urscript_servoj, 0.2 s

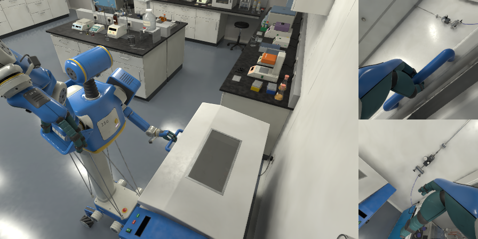R joints 158 44 121 28 49 105 143, 446 -449 1230, 0 0 -100, 100 0 0, 96, tips 15 -12 123, 21 106 124, 4 106 125. L joints -33 23 -5 87 -165 -49 -172, 370 362 406, 91 -1 -42, -42 -1 -91, 0, tips 16 -44 121, 21 -53 123, 4 -49 121. Torso joints 786. Base. Camera 855 -671 1625, -30 69 -66, 90 43 3
servoj([2.7554, 0.7597, 2.1126, 0.4957, 0.8468, 1.8380, 2.4926]) # right
rq_move(0) # right
set_thumb([0.015, -0.012, 0.123]) # right
set_index([0.021, 0.106, 0.124]) # right
set_middle([0.004, 0.106, 0.125]) # right
servoj([-0.5760, 0.4046, -0.0907, 1.5117, -2.8781, -0.8576, -2.9962]) # left
rq_move(255) # left
set_thumb([0.016, -0.044, 0.121]) # left
set_index([0.021, -0.053, 0.123]) # left
set_middle([0.004, -0.049, 0.121]) # left
set_torso([0.786])
set_base([0.000, 0.000, 0.0000])

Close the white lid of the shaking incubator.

servoj([2.7642, 0.7539, 2.1091, 0.5091, 0.8439, 1.8359, 2.4869]) # right
servoj([-0.5238, 0.3963, -0.1206, 1.3627, -2.8818, -0.9497, -2.9959]) # left
set_thumb([0.018, -0.063, 0.113]) # left
set_index([0.019, -0.030, 0.112]) # left
set_middle([0.005, -0.046, 0.120]) # left
set_base([0.000, 0.000, -0.0002])
